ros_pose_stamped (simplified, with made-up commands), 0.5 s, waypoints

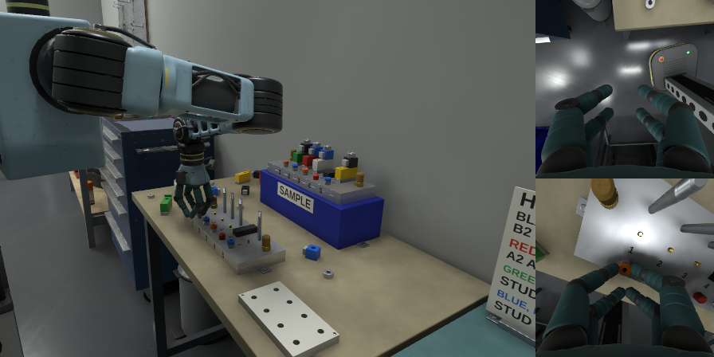R 374 48 906, 0 0 -100, 27 -96 0, 11, tips 19 -14 131, 19 14 131, -19 8 129, -19 -6 129. L 246 450 1030, 0 0 -100, -25 -97 0, 32, tips 19 24 131, 19 -24 131, -19 -24 131, -19 24 131. Base. Camera -93 -752 1288, 64 71 -30, 74 -67 2
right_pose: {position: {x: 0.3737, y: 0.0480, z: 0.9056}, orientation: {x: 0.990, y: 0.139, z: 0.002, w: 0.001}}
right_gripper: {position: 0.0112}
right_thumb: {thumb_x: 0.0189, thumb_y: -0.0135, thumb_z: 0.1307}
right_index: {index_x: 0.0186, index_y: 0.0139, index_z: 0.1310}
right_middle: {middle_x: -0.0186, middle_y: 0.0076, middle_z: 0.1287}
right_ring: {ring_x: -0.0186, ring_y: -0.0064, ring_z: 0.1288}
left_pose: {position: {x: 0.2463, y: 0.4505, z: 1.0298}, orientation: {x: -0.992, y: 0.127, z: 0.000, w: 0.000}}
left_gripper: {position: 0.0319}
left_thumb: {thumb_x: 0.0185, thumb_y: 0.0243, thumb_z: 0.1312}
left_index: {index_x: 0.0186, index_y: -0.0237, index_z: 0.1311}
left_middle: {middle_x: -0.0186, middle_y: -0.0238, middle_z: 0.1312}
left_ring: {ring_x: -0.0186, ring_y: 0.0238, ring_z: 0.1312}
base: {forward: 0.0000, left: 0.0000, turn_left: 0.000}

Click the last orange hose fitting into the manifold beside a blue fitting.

right_pose: {position: {x: 0.3735, y: 0.0479, z: 0.8969}, orientation: {x: 0.990, y: 0.143, z: 0.001, w: 0.000}}
right_gripper: {position: 0.0000}
right_thumb: {thumb_x: 0.0189, thumb_y: 0.0124, thumb_z: 0.1166}
right_index: {index_x: 0.0186, index_y: -0.0242, index_z: 0.1048}
right_middle: {middle_x: -0.0186, middle_y: -0.0227, middle_z: 0.1073}
right_ring: {ring_x: -0.0186, ring_y: 0.0234, ring_z: 0.1071}
left_pose: {position: {x: 0.2461, y: 0.4499, z: 1.0301}, orientation: {x: -0.992, y: 0.127, z: 0.000, w: 0.001}}
left_thumb: {thumb_x: 0.0185, thumb_y: 0.0234, thumb_z: 0.1303}
left_index: {index_x: 0.0186, index_y: -0.0235, index_z: 0.1313}
left_middle: {middle_x: -0.0186, middle_y: -0.0241, middle_z: 0.1312}
left_ring: {ring_x: -0.0186, ring_y: 0.0241, ring_z: 0.1313}
base: {forward: 0.0000, left: 0.0007, turn_left: 0.000}
